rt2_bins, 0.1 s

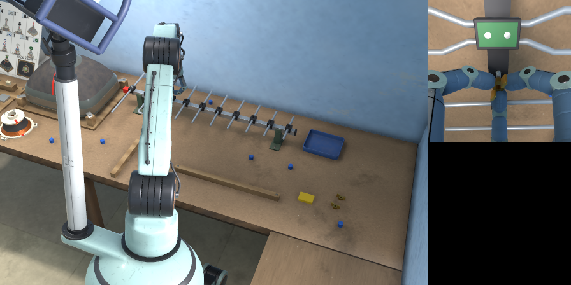R 535 230 828, 0 1 -100, 87 -49 0, 10, tips 0 -14 132, 11 7 132, -10 6 132. Base. Camera -751 -471 1915, 68 28 -68, 38 -92 0

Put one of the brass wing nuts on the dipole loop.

0 128 128 126 128 128 128 255 128 128 128 128 128 128 128 128 128 128 128 128
